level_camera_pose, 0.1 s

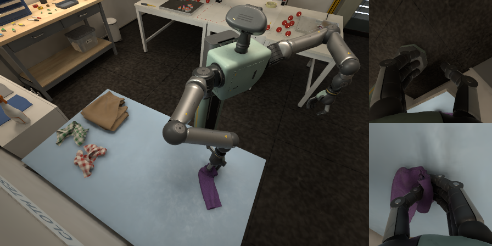R 171 999 418, -13 99 -10, 77 17 61, 7, tips 0 -18 145, 23 2 146, 0 7 148, -23 2 146. L 830 830 732, 0 100 0, 27 0 -96, 43, tips 0 31 145, 23 -30 146, 0 -30 147, -23 -30 147. Base. Camera 1824, 0 80 60, 100 0 0
R543750354487599490577517561007t500500500i500500500m500500500r500500500 L708707433500600500527500404043t500500500i500500500m500500500r500500500 B500500500

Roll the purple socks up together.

R542748354493600495577509563000t500512496i500496498m500492496r500497498 L708707433500600500527500404044m500500499r500500499
